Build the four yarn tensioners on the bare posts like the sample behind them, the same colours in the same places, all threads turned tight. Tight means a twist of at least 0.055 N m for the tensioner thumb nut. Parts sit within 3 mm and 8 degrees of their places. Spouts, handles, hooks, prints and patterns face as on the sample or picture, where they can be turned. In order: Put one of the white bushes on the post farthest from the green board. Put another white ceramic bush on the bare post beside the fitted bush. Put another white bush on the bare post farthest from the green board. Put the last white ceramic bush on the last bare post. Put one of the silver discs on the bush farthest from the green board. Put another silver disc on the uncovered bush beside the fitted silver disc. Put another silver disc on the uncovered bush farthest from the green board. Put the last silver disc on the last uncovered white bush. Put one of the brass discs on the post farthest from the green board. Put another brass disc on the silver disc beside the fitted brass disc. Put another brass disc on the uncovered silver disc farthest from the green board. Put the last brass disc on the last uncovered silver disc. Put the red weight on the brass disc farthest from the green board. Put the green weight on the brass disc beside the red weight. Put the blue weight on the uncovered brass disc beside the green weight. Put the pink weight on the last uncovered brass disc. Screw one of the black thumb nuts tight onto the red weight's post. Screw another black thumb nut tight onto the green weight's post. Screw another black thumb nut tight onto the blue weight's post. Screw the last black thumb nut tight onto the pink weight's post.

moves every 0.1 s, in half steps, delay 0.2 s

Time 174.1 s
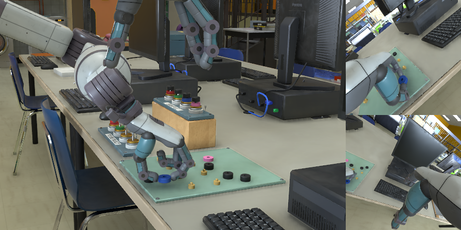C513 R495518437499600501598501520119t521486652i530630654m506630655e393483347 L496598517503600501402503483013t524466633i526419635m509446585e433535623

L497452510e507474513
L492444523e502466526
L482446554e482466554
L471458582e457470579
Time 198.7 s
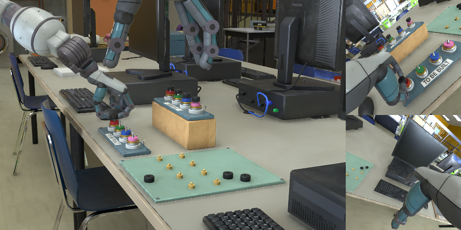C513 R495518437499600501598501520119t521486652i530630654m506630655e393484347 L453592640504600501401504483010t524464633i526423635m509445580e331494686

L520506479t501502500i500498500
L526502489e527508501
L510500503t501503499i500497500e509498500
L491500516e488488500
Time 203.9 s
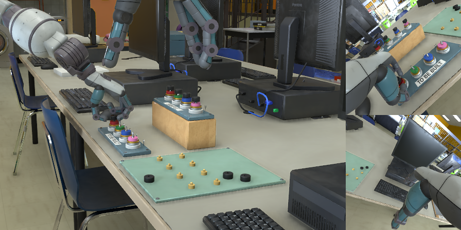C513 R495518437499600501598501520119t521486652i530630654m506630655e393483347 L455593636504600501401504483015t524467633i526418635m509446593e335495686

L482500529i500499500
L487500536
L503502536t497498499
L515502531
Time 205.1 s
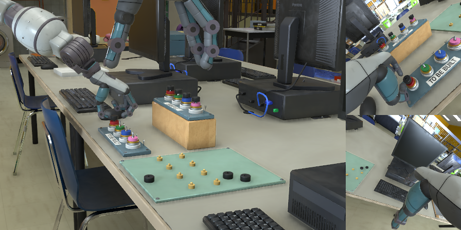C513 R495518437499600501598501520119t521486652i530630654m506630655e393483347 L453593644503600501401503484014t523466633i526417635m509446593e330493686

L517502473t500501500i500501500
L512502466
L498500467i501503499
L491498470
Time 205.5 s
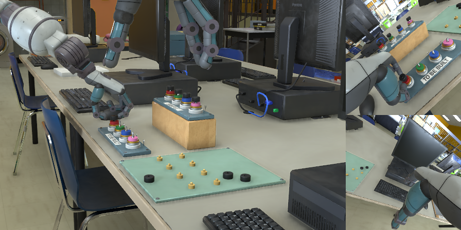C513 R495518437499600501598501520119t521486652i530630654m506630655e393483347 L452593639503600501401503483015t524466633i525415636m509446593e330493686

L518500487i501503499
L547500505i500503499
L534502516i499500500
L500502521
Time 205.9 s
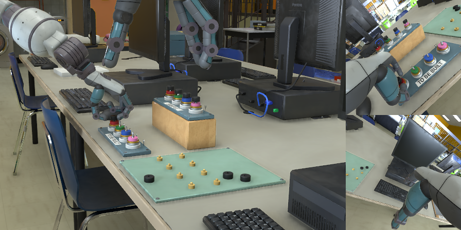C513 R495518437499600501598501520119t521486652i530630654m506630655e393483347 L454592635504600501401504483015t524467633i526418635m509446593e332494686

L482500529
L487500536t497499500
L504502539t497499500
L511502531t498499500
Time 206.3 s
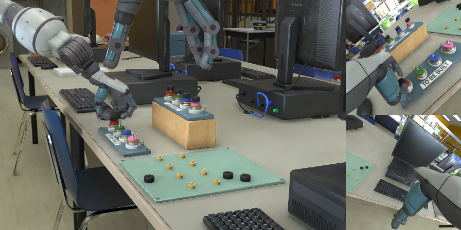C513 R495518437499600501598501520119t521486652i530630654m506630655e393483347 L454592639503600501401503483016t526467633i526417635m509446593e333494686

L483500514
L453498495
L466498484
L500498479t501500500
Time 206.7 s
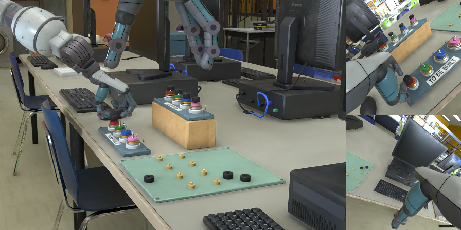C513 R496518437499600501598501520119t521486652i530630654m506630655e393483347 L453593644503600501401503484015t523467633i526417635m509446593e330493686

L517502473i500501500
L512502466
L496502466i500503499
L491500470
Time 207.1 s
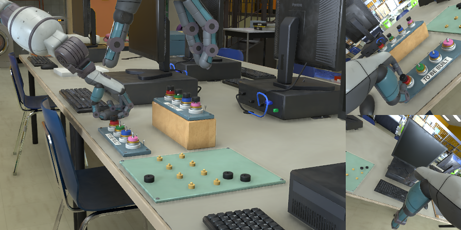C513 R495518437499600501598501520119t521486652i530630654m506630655e393483347 L452593639503600501401503483016t524467633i525415636m509446593e330493686

L517500489i501503499
L545500504
L534502516i500501500
L501500519i500499501
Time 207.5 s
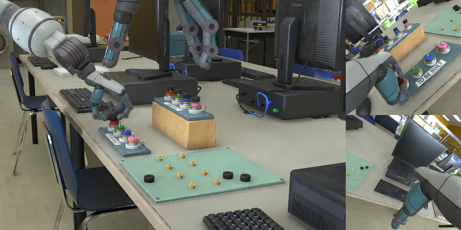C513 R495518437499600501598501520119t521486652i530630654m506630655e393483347 L455592636503600501401503483015t524467633i526418635m509446593e334496686

L485498528
L487500536i500499500
L501502539t496499499
L509502534t495498499
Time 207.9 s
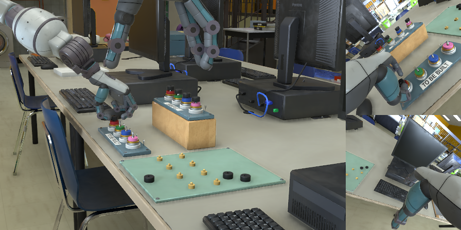C513 R495518437499600501598501520119t521486652i530630654m506630655e393483347 L454592640503600501401503483016t527468634i526417636m509446593e332494686

L483500518
L455498498
L467498485t501500500
L500500479
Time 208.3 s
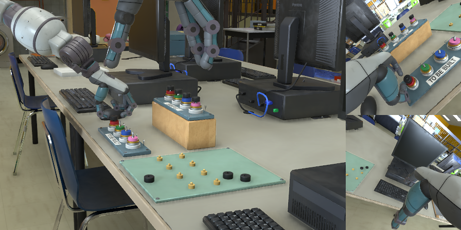C513 R496518437499600501598501520119t521486652i530630654m506630655e393483347 L452593644503600501401503483015t522467633i526417635m509446593e329493686

L515502472
L513502464
L498500462i500503499
L492498468
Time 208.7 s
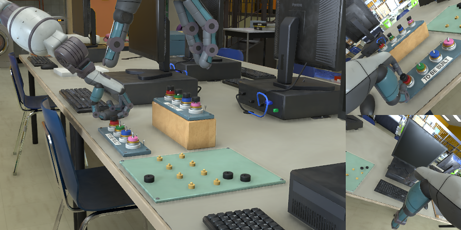C513 R495518438499600501598501520119t521486652i530630654m506630655e393483347 L452593639503600501402503483016t524467633i525415636m509446593e329493686

L519498485e526504503
L545500504i500503499
L534500516i500501500
L498504520i500499500
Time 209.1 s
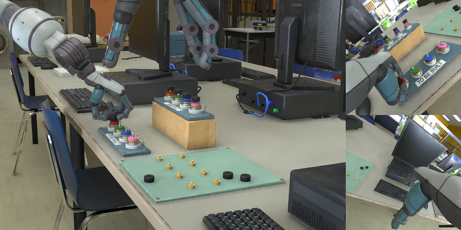C513 R495518437499600501598501520119t521486652i530630654m506630655e393483347 L454592635504600501401504483015t524467633i526417635m509446593e332494686

L484500530
L489500537
L502500538
L511502534t496498499
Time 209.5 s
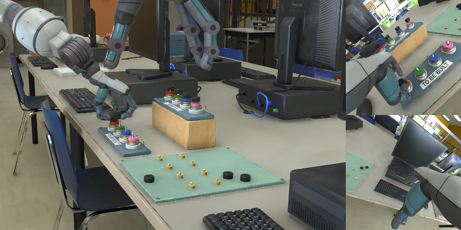C513 R495518437499600501598501520119t521486652i530630654m506630655e393483347 L454592640503600501401503483016t526468634i526417635m509446593e332494686

L501500514
L486498492t497497498
L482498479t500499499
L491500479t502500500
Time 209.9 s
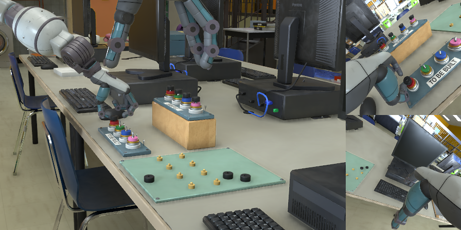C513 R495518437499600501598501520119t521486652i530630654m506630655e393483347 L455593644503600501401503484015t523467633i526417635m509446593e331493686

L500500484
L502502492
hold
hold
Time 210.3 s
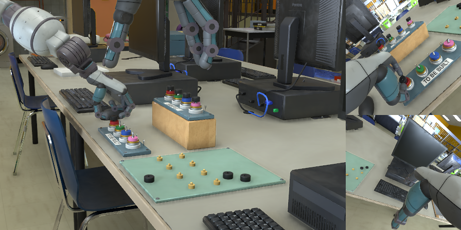C513 R495518437499600501598501520119t521486652i530630654m506630655e393483347 L453592640504600501401504483015t524466633i526417635m509446593e331493686

hold
Lt500499500i500501500
Lt500496500i501505500
hold
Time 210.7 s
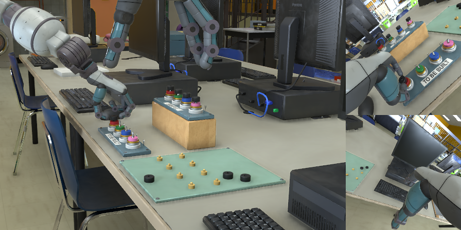C513 R495518437499600501598501520119t521486652i530630654m506630655e393483347 L453592640503600501401503483015t524466633i526417635m509446593e331493686

Li501505500
Lt500502500i499500500
Lt500499499i500503499m500500498
Lt501495497i501506497m500501496
Lt501492497i502509496
L498500499500502500500m500500496
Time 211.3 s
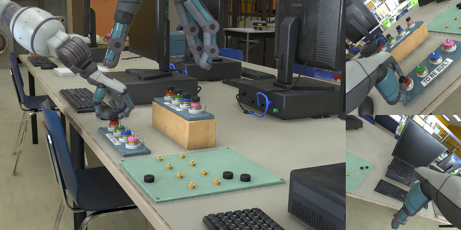C513 R495518437499600501598501520119t521486652i530630654m506630655e393483347 L453593640503600501401503483011t524464633i526421635m509446593e331493686

L498498499498510499500t500492498i501509497m500500496
L500498500498522499500m500500496
L501498498500532500500m500500496
L501500498500536500500t500492497m500500496
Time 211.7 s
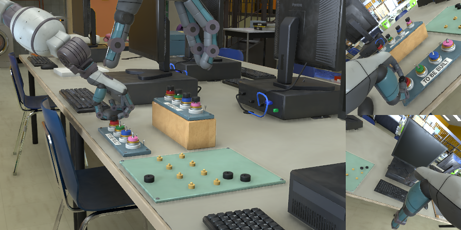C513 R495518437499600501598501520119t521486652i530630654m506630655e393483347 L453593640504600500401504488008t525462633i526422635m509446587e330493686

L500500500500538500500m500500496
L500500500500540500500
L500502500499536502500m500499497
L499500497499530502500
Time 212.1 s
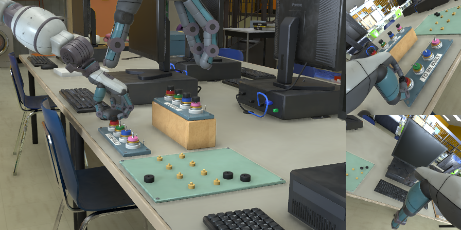C513 R495518437499600501598501520119t521486652i530630654m506630655e393483347 L453592640503600500401503510008t526462633i526422635m509446582e329492686

L499500497500520500500
Lt496493497m500499499
hold
hold
